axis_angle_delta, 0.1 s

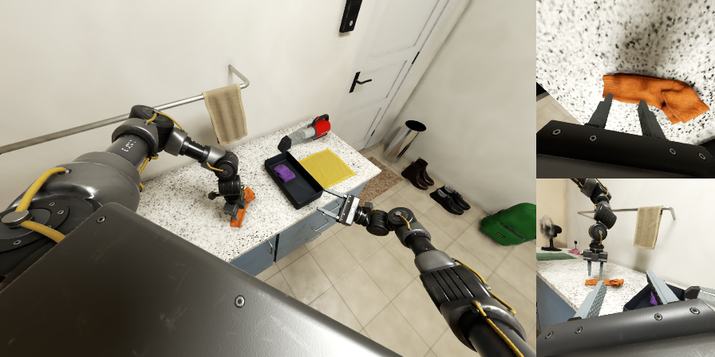R 539 -10 439, 0 100 9, 93 -3 38, 70. L 399 313 316, 0 1 -100, 99 16 0, 44. Base. Head 25 52. Camera 118 32 1039, 56 26 -79, 42 -91 0

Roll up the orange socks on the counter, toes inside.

left position: -2.3 -0.1 -0.7; rotation: 0.00 0.00 1.00 3.0
base: 0.0 0.0 0.0
head: -0.1 0.0
